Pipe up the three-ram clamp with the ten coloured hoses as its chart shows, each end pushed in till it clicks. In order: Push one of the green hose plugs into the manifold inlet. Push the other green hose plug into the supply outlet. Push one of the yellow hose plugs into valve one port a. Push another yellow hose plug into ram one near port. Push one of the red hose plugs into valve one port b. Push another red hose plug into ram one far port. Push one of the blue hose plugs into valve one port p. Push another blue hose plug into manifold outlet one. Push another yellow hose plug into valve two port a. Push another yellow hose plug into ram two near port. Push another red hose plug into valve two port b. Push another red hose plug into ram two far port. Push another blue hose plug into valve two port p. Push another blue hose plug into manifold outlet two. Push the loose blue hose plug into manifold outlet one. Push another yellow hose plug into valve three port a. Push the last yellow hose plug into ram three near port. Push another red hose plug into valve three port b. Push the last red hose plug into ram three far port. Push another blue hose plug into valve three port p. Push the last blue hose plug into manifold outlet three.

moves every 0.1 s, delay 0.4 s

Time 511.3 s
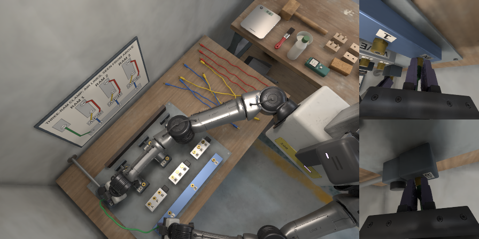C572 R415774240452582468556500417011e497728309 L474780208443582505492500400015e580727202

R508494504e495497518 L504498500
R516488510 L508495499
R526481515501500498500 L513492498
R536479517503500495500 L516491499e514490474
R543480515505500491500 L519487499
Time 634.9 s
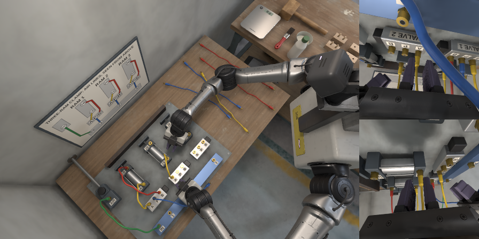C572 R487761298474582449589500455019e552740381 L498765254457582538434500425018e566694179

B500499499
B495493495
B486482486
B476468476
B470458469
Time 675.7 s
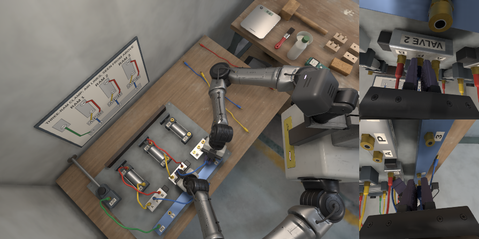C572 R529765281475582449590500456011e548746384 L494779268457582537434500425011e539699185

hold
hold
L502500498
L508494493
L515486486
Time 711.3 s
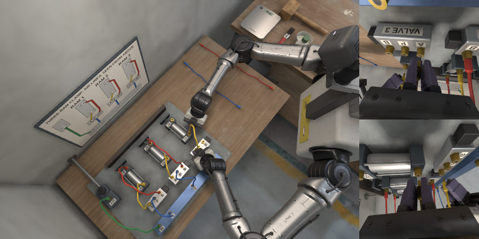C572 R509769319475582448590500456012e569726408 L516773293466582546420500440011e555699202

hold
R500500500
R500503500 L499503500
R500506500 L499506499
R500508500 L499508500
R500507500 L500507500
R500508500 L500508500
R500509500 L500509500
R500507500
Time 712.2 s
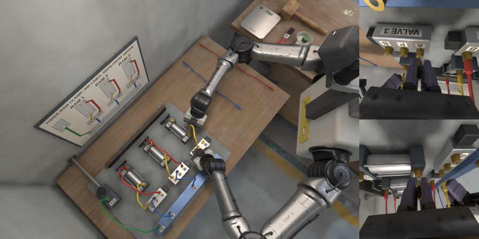C572 R509771319475582448590500456012e569727408 L515775292466582546420500440011e555700202

L500505500
hold
hold
R500507501 L501507499
R501511502e500502500 L502511498
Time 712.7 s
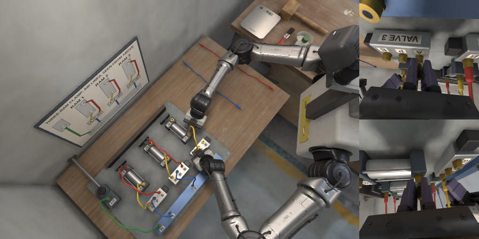C572 R509773319474581448590500456012e570728408 L516777292465582546420500440011e554702202

R501514502 L502514498
R501516502 L503516498
R502516503 L503513497
hold
hold
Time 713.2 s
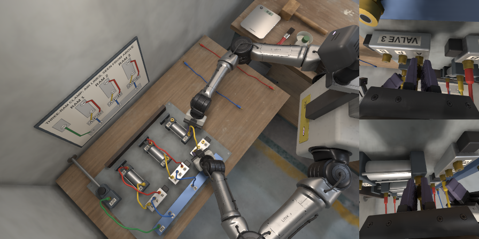C572 R509774319474580447590500457012e570729408 L516779292465581547420500441011e555703202

R502511504
R502505502 L502504498
R501498500 L501498499
R500497500 L501497499
hold
L501497499
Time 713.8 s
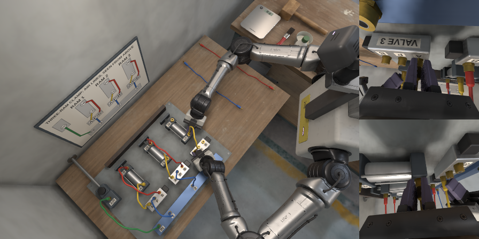C572 R509775319474580447590500457012e570729408 L516779292465581547420500441011e555704202

hold
R500497500500500500510 L501497499501500500510
R500497500500500500507 L501497499501500500507
hold
hold
hold
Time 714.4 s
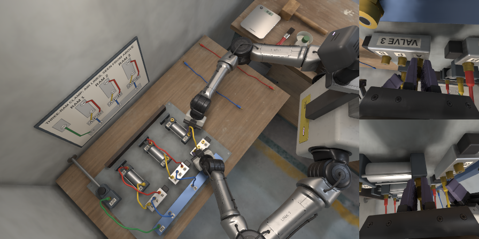C572 R509775318475582449590500456012e569728407 L516779292466582546420500440011e554703202

hold
R501501502 L501500499
R504496507 L504496495
R507491513 L509491489e510491489
R510483519 L513483482e517488482
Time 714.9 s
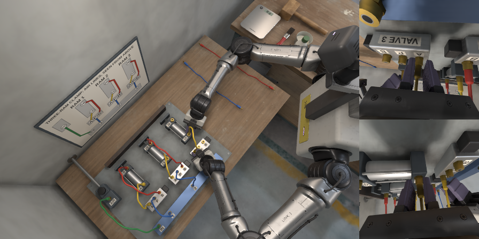C572 R509774318475582449590500456019e569728407 L516778292466582546420500440018e555703202

R511477523 L515476480e524493475
R510471520 L513472482e526498474
R507469514 L509470488
R503480507 L504480493
hold
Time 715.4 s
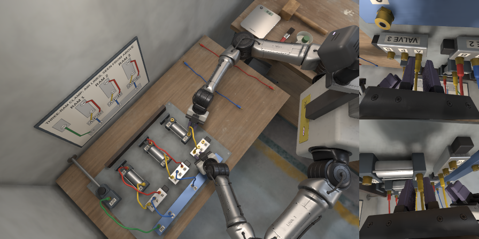C572 R513766327474582449590500456019e572725416 L522770285465582546420500440018e562700194

hold
R500500500
hold
B498495501
B493487504
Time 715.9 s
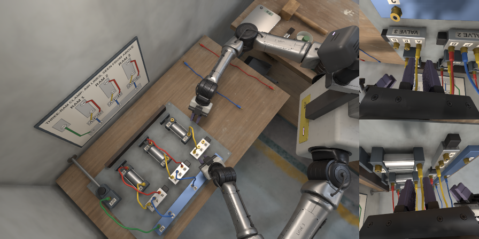C572 R514759330475582449590500456019e573720420 L523763282466582546420500440018e567698189

B488477507
B483467509
B477459511
B473453513
B470447514
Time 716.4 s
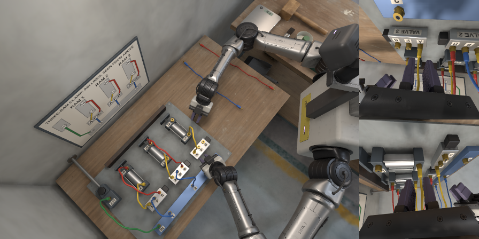C572 R517759332475582448590500457019e576720423 L527763284465582546421500439018e572698192

B467443515
B465441517
B464441517
B463442517
B463444516
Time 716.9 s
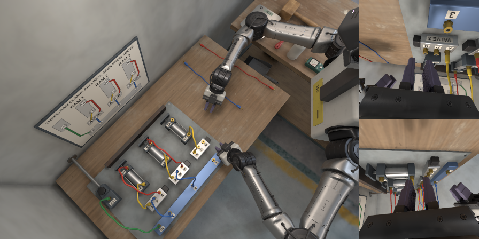C572 R538759350478582447592500462019e590720441 L550763303463582544424500435018e597698210

B466448515
B469454513
B472461512
B477468510
B483476507
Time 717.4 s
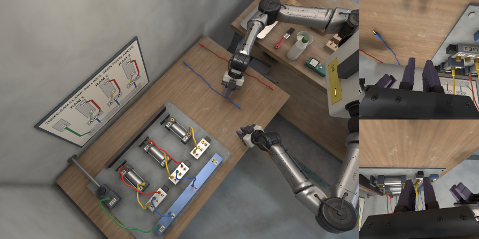C572 R560759366481582446594500467019e607720463 L574764320461582542428500431018e629698233

B489485504
hold
hold
hold
R495502509505496499517 L504501505497500497517 B499499500
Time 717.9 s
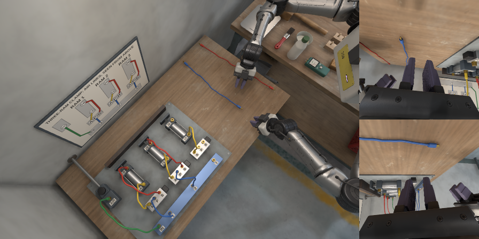C572 R572759377483582446595500470019e617720474 L588764331459582541430500429018e645698245

R491505522510492497500 L510503512493499494500
R488506530513490496500 L513504518491499491500
R485506531514489497500 L513503518490499490500
R484506529515488498500 L514503517489499489500
R485506530516488498500 L516504517489498488500
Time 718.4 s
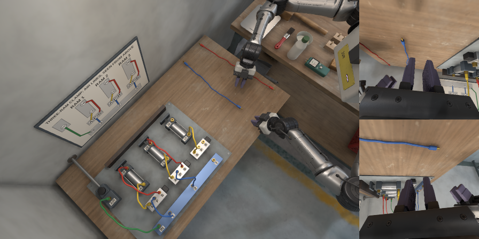C572 R570760382488587452597500477019e617719474 L591764334464586535430500428026e643697247

R486507531516488498500 L517504519489498488500
R485506531516488499500 L515504519489499489500e471488534
R485506530516488500500 L514503519489499489500
R486505529516488501500e496489491 L514503518489499488500
R486505529515488502500e496488492 L515503519490499488500
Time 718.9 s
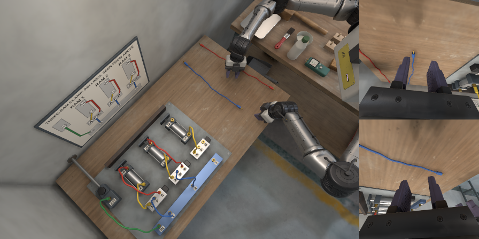C572 R563763396499596474600500496036e615714471 L598766342480596519432500426035e628692260

R486506529515488503500 L515504519490498488500
R486506528516488503500 L515504519490498488500
R487505528516488504500 L515503520489499488500
R487504527515488505500 L514503520490499488500
R487504528515489505500 L514503520490499488500
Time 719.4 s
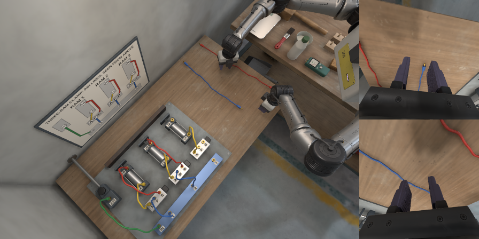C572 R555766412500600501598500518036e614709467 L606768352500600500434500425035e615688278

R488504527515488506500 L514503519490499488500
R488504525514488506500 L514502519490499488500
R489504525514488507500 L514503520490498488500
R489504525514488508500 L514502520490498489500
R490503525513488508500e502493508 L514503520490499488500e493509535
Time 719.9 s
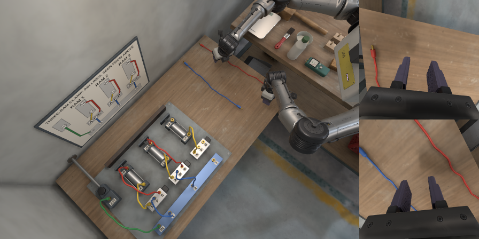C572 R548769426488596527592500539036e613707466 L613769363522596481436500423035e606690297

R491502524513488508500 L514503519490499488500
R491503524513488509500 L513503520490499488500
R491504524512488510500 L513504520491499488500
R489506526511488511500 L513506520491499488500
R487508528511488511500 L513508520490498488500
